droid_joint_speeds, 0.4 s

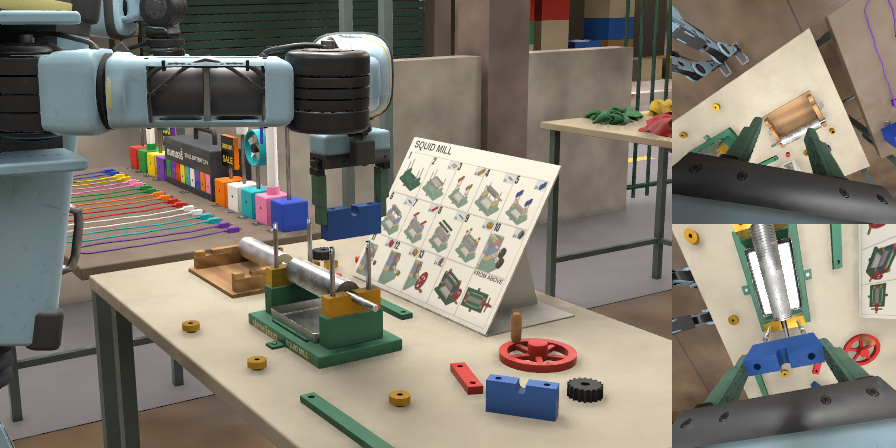R joints 100 32 -90 93 -91 90 -30, 491 -149 227, 0 0 -100, 100 1 0, 92. L joints 136 67 -118 113 104 -89 -1, 399 360 319, 0 0 -100, 69 72 0, 58. Torso joints 503. Base. Camera -226 -1389 544, 47 85 -23, 87 -49 -2

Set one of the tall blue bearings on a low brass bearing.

[-0.07, -0.05, -0.03, -0.05, -0.06, -0.06, 0.01, 0.26, 0.00, 0.00, 0.00, 0.00, 0.00, 0.00, 0.00, 0.47, 0.000, 0.000, 0.000, 0.000]
